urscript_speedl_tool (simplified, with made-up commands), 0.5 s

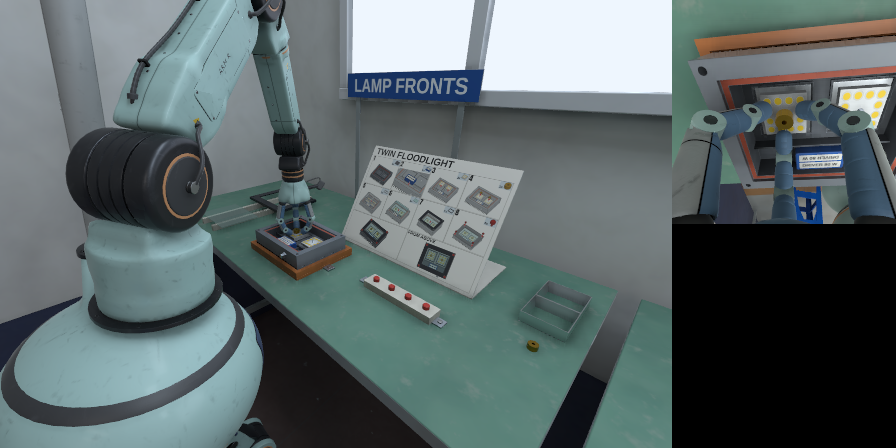R -120 396 844, 0 100 2, 12 2 -99, 28, tips 0 -22 146, 19 10 147, -20 11 146. Base. Camera 450, 0 41 91, 100 1 0

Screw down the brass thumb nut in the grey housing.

speedl(in_tool([0.000, 0.000, -0.001, 0.00, 0.00, -1.62]), a=5)
rq_move(204)
set_thumb([0.000, 0.000, 0.000])
set_index([0.000, 0.000, 0.000])
set_middle([0.002, 0.000, -0.001])
set_base([0.000, 0.000, 0.000])
